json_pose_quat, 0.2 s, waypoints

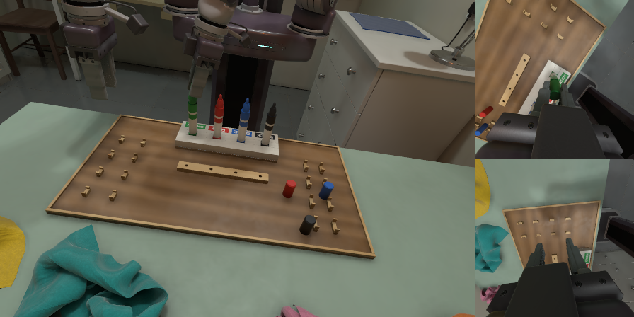R 478 -243 190, 1 -1 -100, -99 -13 0, 45. L 376 -81 165, 8 -20 -98, -92 -39 0, 22. Base. Camera 941 51 465, -75 -1 -66, -12 99 12
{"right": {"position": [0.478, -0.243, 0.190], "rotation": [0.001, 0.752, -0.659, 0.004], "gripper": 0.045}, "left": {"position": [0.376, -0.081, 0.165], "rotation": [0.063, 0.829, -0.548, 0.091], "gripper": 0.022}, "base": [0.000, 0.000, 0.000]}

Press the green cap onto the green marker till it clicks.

{"left": {"position": [0.376, -0.084, 0.163], "rotation": [0.034, 0.830, -0.554, 0.050], "gripper": 0.012}}
